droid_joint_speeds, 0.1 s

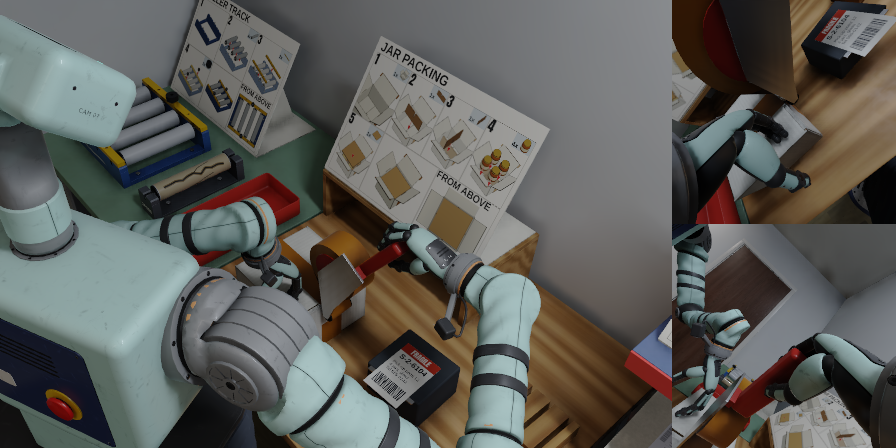R joints -2 52 5 110 153 -70 -51, 364 -254 325, 22 75 -63, 27 57 78, 17, tips 13 20 105, 19 50 106, 4 51 105. L joints 38 6 -54 98 65 -121 87, 335 -61 138, -32 14 -94, -85 39 35, 56, tips 13 -5 105, 18 -73 106, 3 -75 105. Torso joints 397. Base. Camera -361 -507 1084, 67 31 -68, 43 -90 0

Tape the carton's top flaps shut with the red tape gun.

[0.00, -0.02, 0.01, -0.03, 0.04, -0.02, 0.01, 0.97, 0.000, 0.000, 0.000, -0.007, 0.011, 0.007, 0.002, 0.009, 0.006, 0.00, 0.00, 0.00, 0.00, 0.00, 0.00, 0.00, 0.25, 0.000, 0.000, 0.000, 0.000, 0.000, 0.000, 0.000, 0.000, 0.000, 0.000, 0.000, 0.000, 0.00]
